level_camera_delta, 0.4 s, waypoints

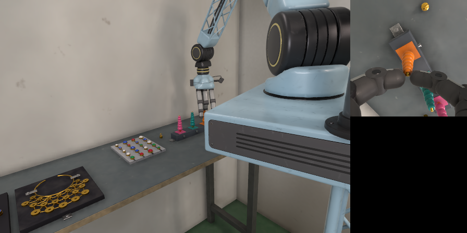R 124 343 1143, 0 100 0, 6 0 -100, 5, tips 0 -17 158, 30 95 176, 0 12 160, -30 94 176. Base. Camera 457, -2 31 95, 100 7 0

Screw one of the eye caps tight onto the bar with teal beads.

R541508490500489501518t500490500i500523486m500511500r500519489 B500500500
